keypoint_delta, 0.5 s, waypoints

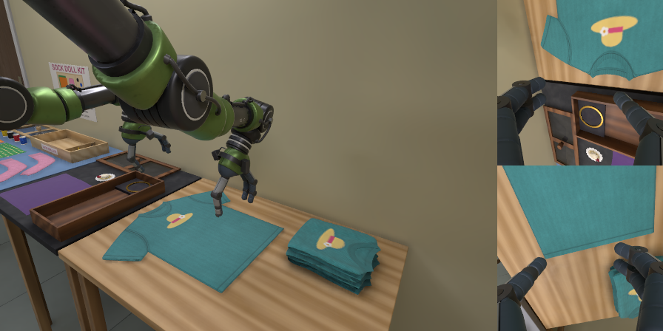R -25 385 675, 1 100 1, 68 -1 74, 87, tips 0 -53 146, 12 51 147, -12 51 147. L -301 356 905, 29 90 32, -61 44 -66, 87, tips 0 53 146, 12 -51 147, -12 -51 147. Base. Camera 557, 1 38 93, 100 -3 0

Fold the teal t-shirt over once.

R493511480498505548520495477t500508500i500493500m500493500 L489507503507491501516519430t500484499i500514499m500514499 B500500500
